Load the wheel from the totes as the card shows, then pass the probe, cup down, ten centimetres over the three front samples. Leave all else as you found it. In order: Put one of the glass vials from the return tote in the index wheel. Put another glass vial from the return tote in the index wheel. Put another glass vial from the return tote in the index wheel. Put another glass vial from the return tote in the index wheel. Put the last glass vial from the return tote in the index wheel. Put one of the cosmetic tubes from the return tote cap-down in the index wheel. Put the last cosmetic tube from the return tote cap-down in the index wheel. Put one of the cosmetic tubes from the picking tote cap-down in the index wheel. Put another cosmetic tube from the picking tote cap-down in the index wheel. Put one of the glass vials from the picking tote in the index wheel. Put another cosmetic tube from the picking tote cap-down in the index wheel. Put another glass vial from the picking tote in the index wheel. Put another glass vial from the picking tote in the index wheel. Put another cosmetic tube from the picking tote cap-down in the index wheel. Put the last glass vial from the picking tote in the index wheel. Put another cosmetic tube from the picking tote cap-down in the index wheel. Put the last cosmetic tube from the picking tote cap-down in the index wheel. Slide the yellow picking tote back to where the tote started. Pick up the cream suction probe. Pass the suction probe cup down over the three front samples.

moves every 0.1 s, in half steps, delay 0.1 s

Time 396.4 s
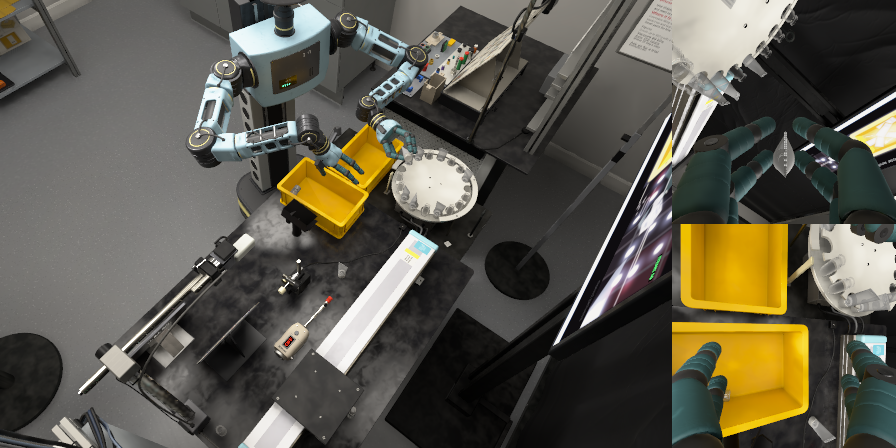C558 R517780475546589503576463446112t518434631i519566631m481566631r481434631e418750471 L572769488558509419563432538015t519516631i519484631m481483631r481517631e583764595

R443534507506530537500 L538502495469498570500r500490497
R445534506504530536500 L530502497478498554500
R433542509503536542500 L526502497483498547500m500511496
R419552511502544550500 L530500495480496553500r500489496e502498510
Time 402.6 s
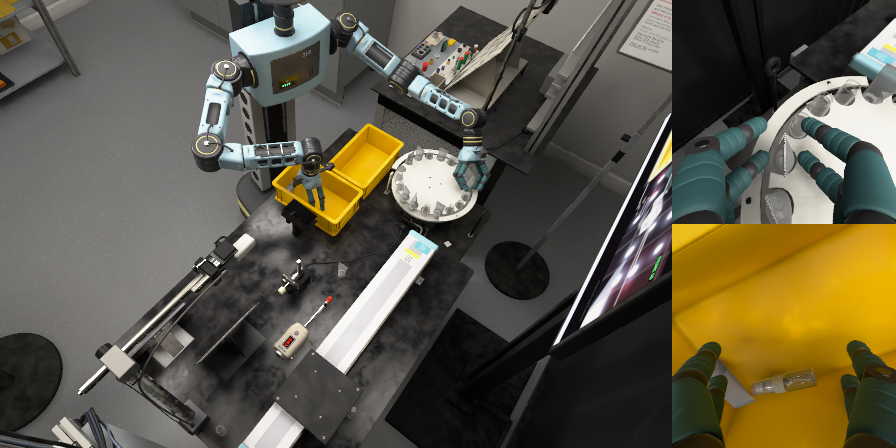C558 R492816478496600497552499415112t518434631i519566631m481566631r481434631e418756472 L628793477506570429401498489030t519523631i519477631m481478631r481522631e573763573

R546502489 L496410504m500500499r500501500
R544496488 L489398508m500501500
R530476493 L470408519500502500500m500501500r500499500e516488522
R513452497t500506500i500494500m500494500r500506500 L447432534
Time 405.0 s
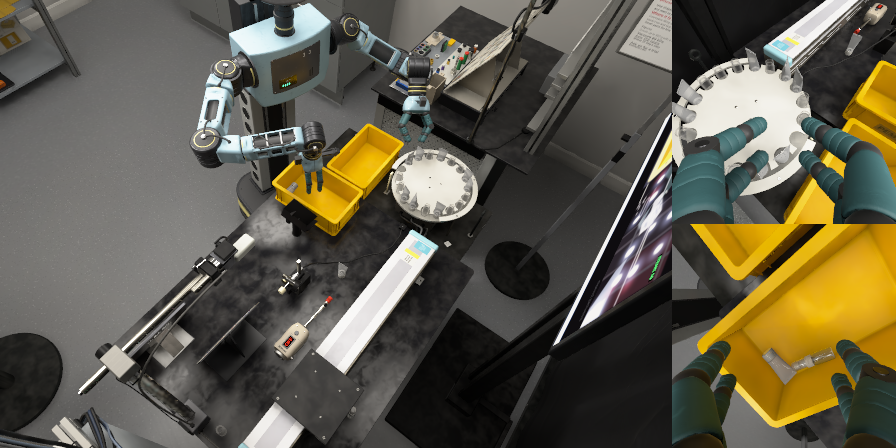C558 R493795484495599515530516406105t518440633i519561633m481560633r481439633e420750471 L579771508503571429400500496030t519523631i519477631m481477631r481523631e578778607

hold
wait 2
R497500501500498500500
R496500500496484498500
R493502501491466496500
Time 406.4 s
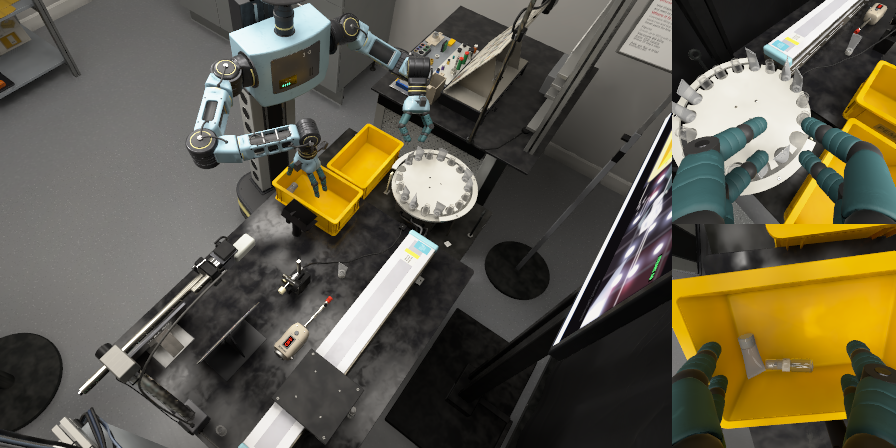C558 R490805483498600498575500434112t518434631i519566631m481566631r481434631e416753472 L579771508503571429400500496030t519523631i519477631m481477631r481523631e578778607

R498578504
R501560503e504516502
R517536502
R533514501
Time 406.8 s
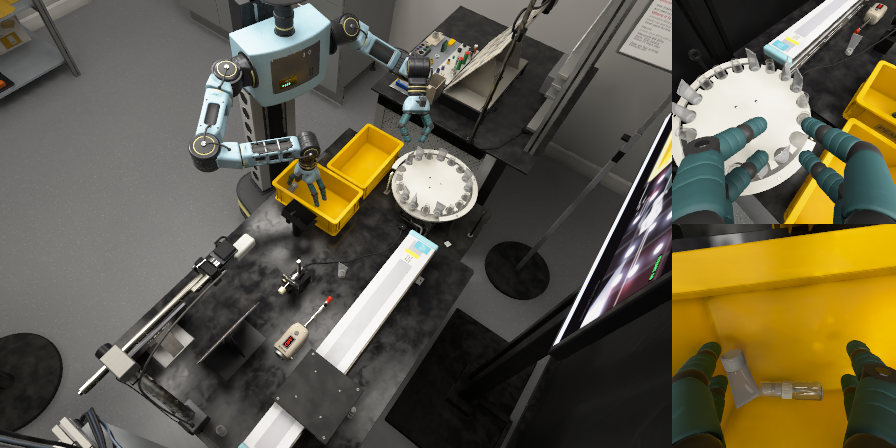C558 R490816483498600497575500434112t518434631i519566631m481566631r481434631e416757472 L579771508503571429400500496030t519523631i519477631m481477631r481523631e578778607

R547502501
R547496501
R531476500
R514452503t500506500i500494500m500494500r500506500
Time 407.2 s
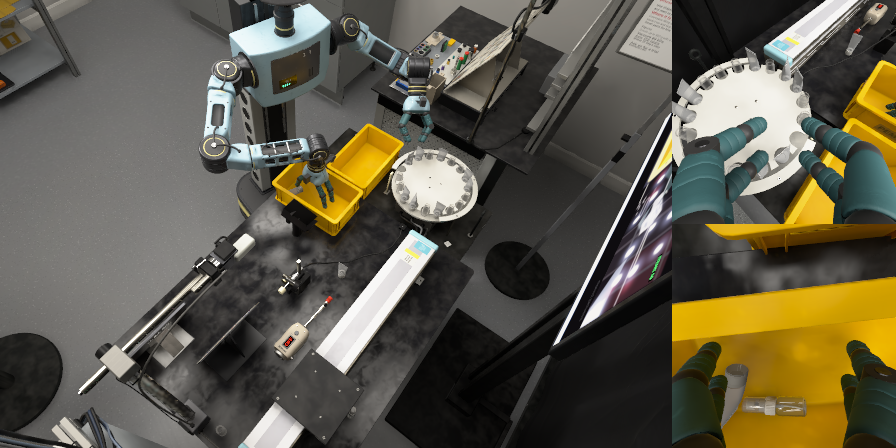C558 R498817483498600498575500434112t518434631i519566631m481566631r481434631e423758472 L579771508503571429400500496030t519523631i519477631m481477631r481523631e578779607

R499426502501504498500t500512500i500488500m500488500r500512500
R491412504502510501500t500511500
R483418507507522504500t500511499i500490499m500490499r500510499
R476434512511536505500t500511499i500490499m500490499r500510499
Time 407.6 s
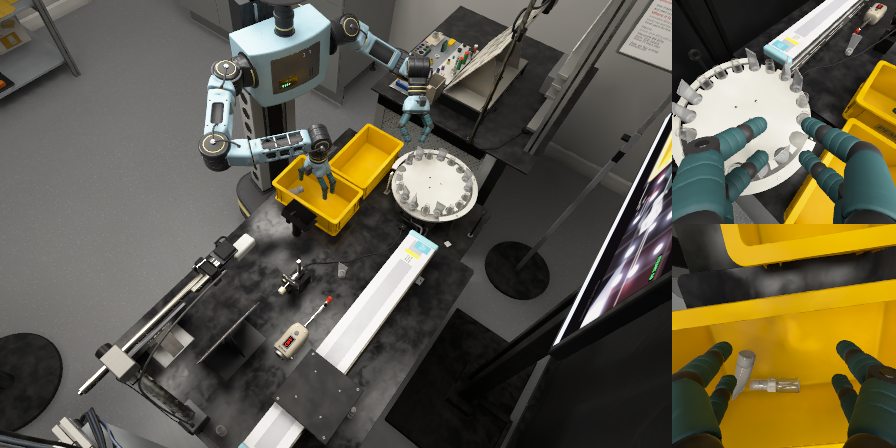C558 R498804484498600498572500431094t518445631i519555632m481555632r481445632e424754471 L579771508503571429400500496030t519523631i519477631m481477631r481523631e578779607

R464454518516554508500t500511500i500489500m500490500r500510500
R456468520518566509500t500513500i500488500m500489500r500511500e464490500
R454480520518564509500t500513500i500488500m500488500r500512500
R463486515514552507500t500512500i500488500m500489500r500511500
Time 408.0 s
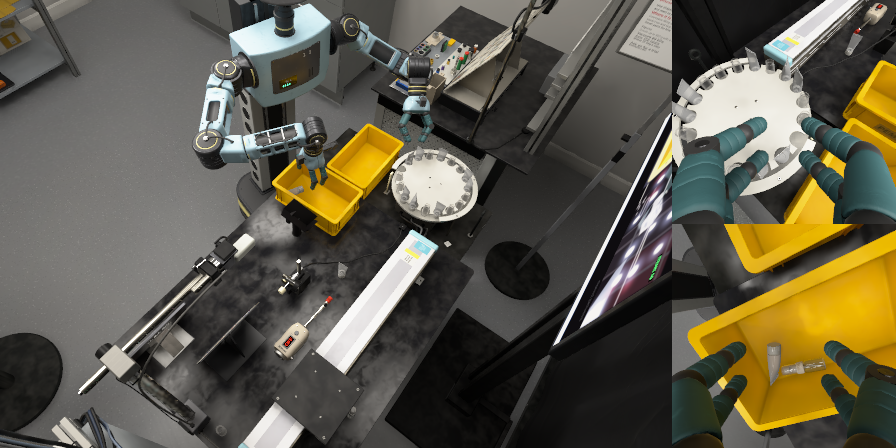C558 R493796487495600508547509412067t518460631i519543631m481544631r481456631e421751471 L579771508503571429400500496030t519523631i519477631m481477631r481523631e578779607

R479492512509532504500t500512500i500488500m500489500r500511500
R490496506t500510500i500488500m500488500r500512500
R496500503502504501500t500505500i500489500m500488500r500512500
Rt500503500i500495500m500495500r500505500
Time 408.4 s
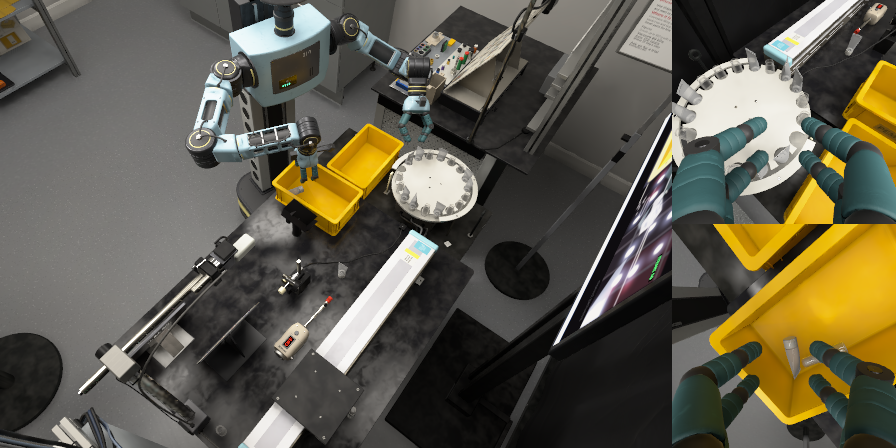C558 R489795488495599514529515406040t518474631i519530631m481531631r481469631e416751471 L579771508503571429400500496030t519523631i519477631m481477631r481523631e578779607

Rt500501500i500499500m500498500r500502500
R499498502503498499500t500505499i500495498m500495498r500505498
R496496504511486501500t500501499i500497499m500497499r500503499
R493496505521474502500t500504499i500492498m500492498r500508498
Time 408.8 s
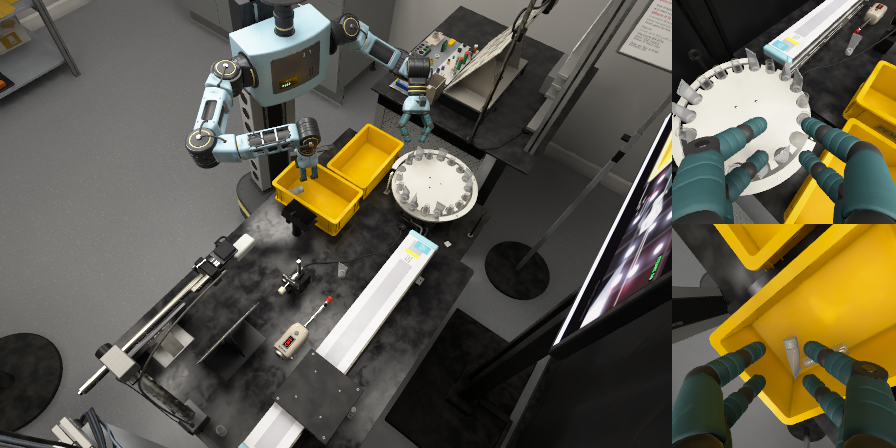C558 R489795488495599515530516406032t518477631i519525631m481525631r481475631e416751471 L579771508503571429400500496030t519523631i519477631m481477631r481523631e578779607

R492504507526468502500t500500501i500500501m500499500r500501500
R493518505524470501500t500503499i500496499m500495499r500505499
R496548504515480501500t500500501i500500501m500500501r500500501
R496576503t500503499i500494499m500494499r500506499
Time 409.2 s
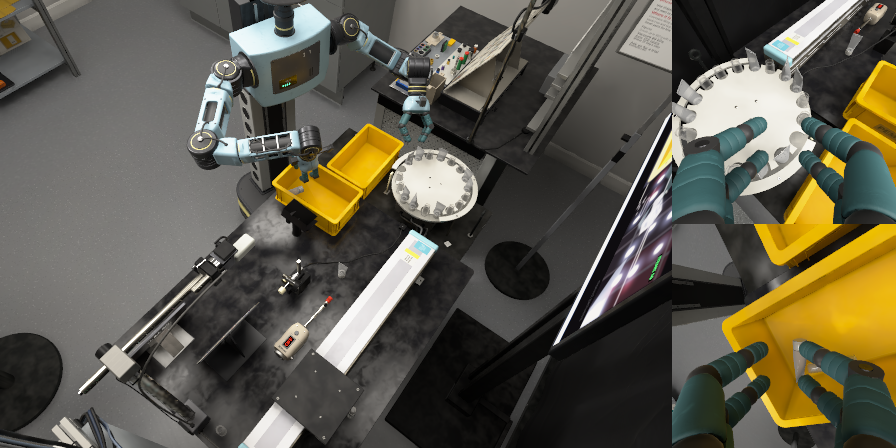C558 R488796489490596528546529416026t518479630i519521630m481521630r481479630e417753471 L579771508503571429400500496030t519523631i519477631m481477631r481523631e578779607

R499596502t500500501i500499500m500500501r500500501
R499600502t500499501i500502501m500502501r500498501
R497588501t500498501
R497568501t500504500i500497501m500497501r500503501e498518504
